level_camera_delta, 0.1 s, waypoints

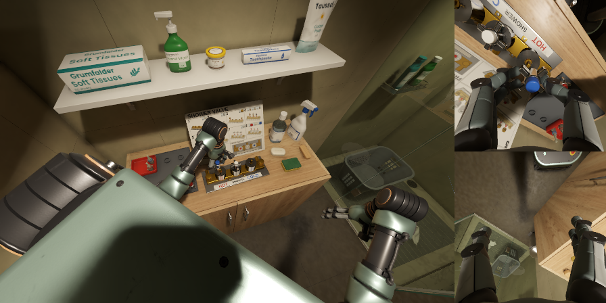R 434 648 137, 0 100 0, -85 0 53, 126, tips 0 -75 146, 12 74 147, -12 74 147. L -43 668 411, 1 100 -1, -57 0 -82, 28, tips 0 23 145, 12 -23 146, -12 -23 146. Base. Head 32 54. Camera 1661, 0 81 59, 100 0 0

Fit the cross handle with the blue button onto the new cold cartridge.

R500500500500500500500 L565502517501497500486t500486495i500511497m500510497 B500501499 E499500
